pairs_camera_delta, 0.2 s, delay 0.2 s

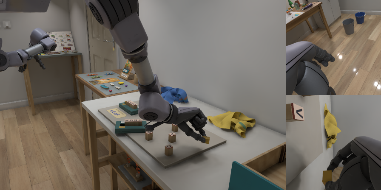R 205 143 773, 69 72 -7, 52 -42 75, 5, tips 13 33 124, 22 62 125, 5 44 66, -12 41 58, -27 38 54. L -643 -160 1339, 5 80 59, 100 -4 -4, 96, tips 15 12 123, 26 -105 124, 5 -106 125, -16 -106 122, -40 -102 103. Base. Camera 458, 0 -95 -32

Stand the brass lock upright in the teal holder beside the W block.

R: position x=-23 y=-21 z=+7 rotation rx=+4.9 ry=-1.5 rz=+2.9 grip=-5 thumb thumb_x=+7 thumb_y=+23 thumb_z=-9 index index_x=-2 index_y=-24 index_z=-10 middle middle_x=+0 middle_y=+0 middle_z=-3 ring ring_x=+0 ring_y=+1 ring_z=-1 little little_x=+0 little_y=+1 little_z=-1 | L: position x=+0 y=-1 z=+0 rotation rx=+0.1 ry=+0.0 rz=+0.1 | base forward=+0 left=+0 turn_left=+0.0
